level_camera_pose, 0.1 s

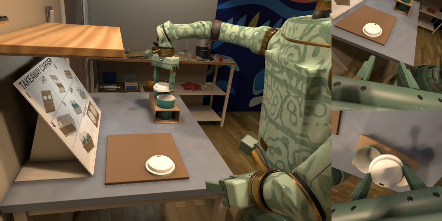R 13 301 963, 0 100 -1, -76 1 65, 73. L 155 350 416, -30 57 76, 93 -1 37, 55. Base. Camera 437, 3 40 92, 100 -8 0
R503575491500600499424501565073 L539587354470557576593499537055 B500500500

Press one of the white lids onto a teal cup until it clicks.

R503576494500600499424501565071
